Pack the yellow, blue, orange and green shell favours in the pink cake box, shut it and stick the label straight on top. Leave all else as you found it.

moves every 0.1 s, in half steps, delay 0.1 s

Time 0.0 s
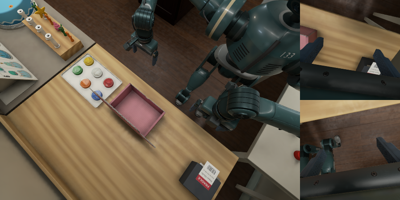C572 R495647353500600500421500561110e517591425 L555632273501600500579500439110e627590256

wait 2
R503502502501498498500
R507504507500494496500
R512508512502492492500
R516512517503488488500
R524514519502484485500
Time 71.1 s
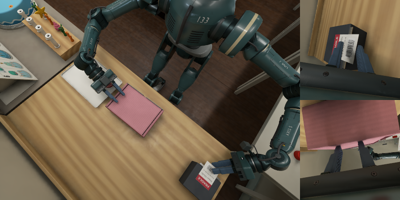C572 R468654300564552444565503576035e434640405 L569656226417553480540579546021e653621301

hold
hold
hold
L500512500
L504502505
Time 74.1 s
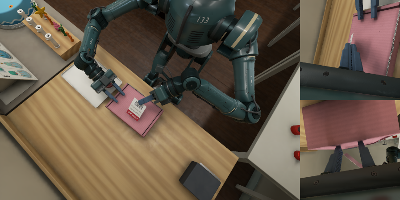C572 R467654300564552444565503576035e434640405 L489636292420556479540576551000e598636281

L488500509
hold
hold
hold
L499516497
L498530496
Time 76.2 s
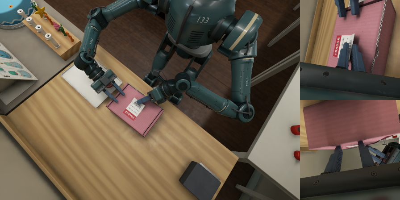C572 R468654300564552444565503576035e434640405 L490651296420555478539577551016e602643283

R504490498 L548470487
R508476491 L563464470
R529476471 L571464449
R550488453 L570464435
R558500444 L570464431
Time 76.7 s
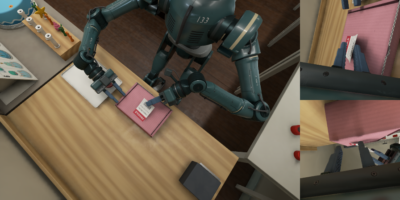C572 R472651296564553444565503576035e435639399 L504643288420555479539577551016e621634284

R554502446 L569464432
R540508461 L567466433
R525514475 L562470437
R510520487 L548476452
R502520497 L533484469
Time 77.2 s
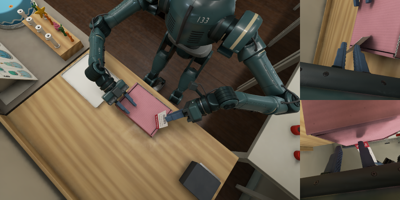C572 R483653286564553444565503576035e440640389 L522634271419555479539577551016e639625290

L518492483
hold
R501498503
R505490508
R513490517
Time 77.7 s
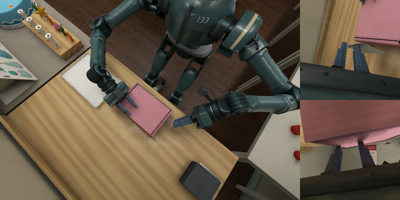C572 R483654286564553444565503576035e439640390 L525632268420555479539577551016e641624291

R519496526
R515510521
R508518510
R502514501
hold
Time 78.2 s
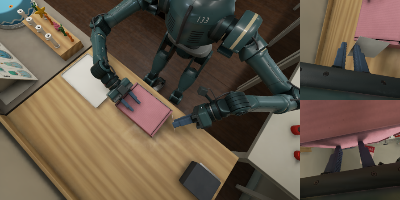C572 R486654290564552444565503576035e438641393 L525632268420555479539577551016e641624291

hold
R500506500
R499494502
R499480502
R500468500
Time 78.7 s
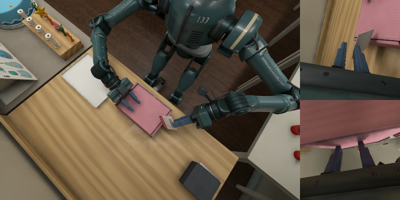C572 R486654290564553444565503576035e438640393 L525632268420555479539577551016e641624291

R500468500
R500480500
hold
hold
hold
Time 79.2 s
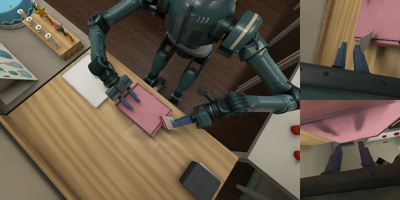C572 R486648290564553444565503576035e438638392 L525632268420555479539577551016e641624291

R499482502500500500535 L500500500500498500540
R493462507 L500500500500498500540
R478446529 L500500500500500500540
R460444550 L500500500500500500539
R446446565
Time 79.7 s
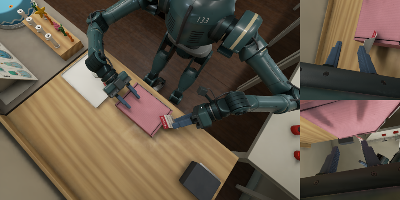C572 R483640294564553444565503576058e434634397 L525632268420555478539577551045e641624291

R442454572
R441458574500500500500
R446462570
R458470554
R471480536
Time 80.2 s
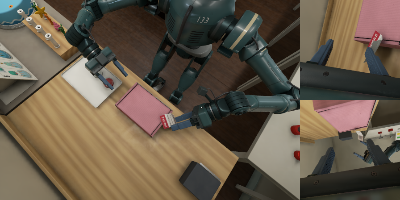C572 R468628313563553443565503576070e429630413 L525632268420555478539577551070e641624291

R485490517 L500502500
R494496506
hold
hold
R518502490503504502492
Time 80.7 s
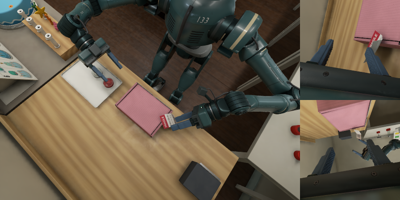C572 R465626316564553444565503576070e429629415 L525633268420555478539577551070e641624291

R540504480509510505500
R564504469515516507492
R580504462520520510492
R590504456520524512492
R593506456520524512492
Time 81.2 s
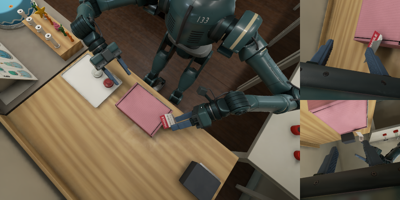C572 R480627309553563443574499567050e430623403 L525632268420555478539577551070e641624291

R593506456522524511492
R593506456522526511492
R590504456522526511492
R590506456520524510492
R580510457516518508500
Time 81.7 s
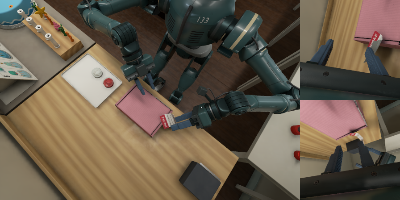C572 R505628297532579448587496549030e442610376 L525632268420555478539577551070e641624291

R567516456510512506500
R554520458
R546522460
R536520464
R528516470
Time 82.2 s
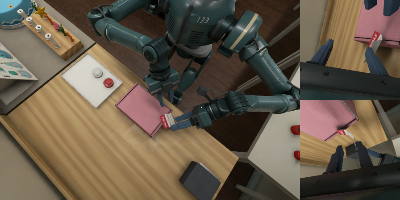C572 R520633287526583451591497542030e454608364 L525632268420555478539577551070e641624291

R517510484
R505504496500500500500
R500500500
hold
R501500498
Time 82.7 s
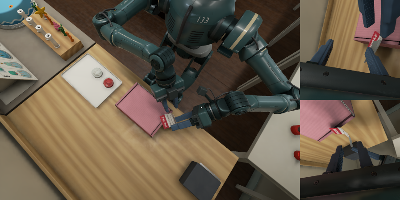C572 R523635283526583451591497542030e458608361 L525632268420555478539577551070e641624291

R503510495
R505520489
R508526484
R508528484
R509528485
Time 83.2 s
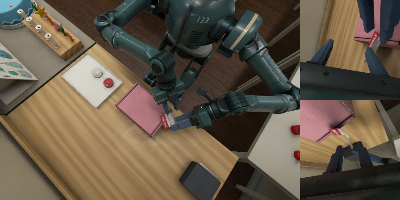C572 R525639280526583451591497542030e460611359 L525633268420555478539577551070e641624291

R508524486
R505514491
hold
hold
R499500502500500500470
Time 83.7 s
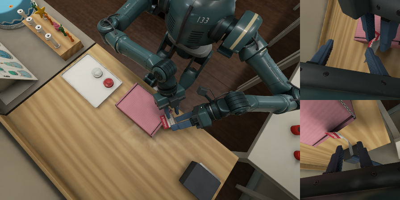C572 R526643278525583451591497542030e461612358 L525632268420555478539577551070e641624291

hold
hold
hold
hold
hold
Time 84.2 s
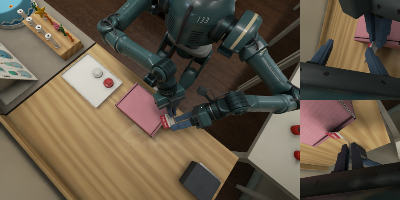C572 R526643278525583451591497542000e461612358 L525632268420555478539577551070e641624291

hold
hold
L513492501
L529484502
L541476502501502498500
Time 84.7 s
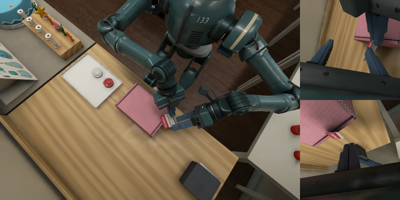C572 R526643278526583451591497542000e461612358 L528631268420555478539577551070e643622293

L545478499507502497500
L536490487521504496500
L523506474536508494500
L508516467544510494500
R498500499 L499520467546510493500
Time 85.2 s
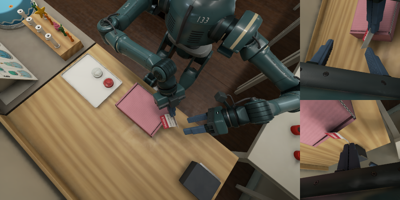C572 R526643278525583451591497542000e461612358 L536630264421562496545562565070e645621294

R496496500495496501500 L498522468547510491500
R491492499489490503500 L498522468549512492500
R488488500482486506500 L498520468546510493500
R487486499480486506500 L498518468546510493500
R486486501480484506500 L498516468545510492500
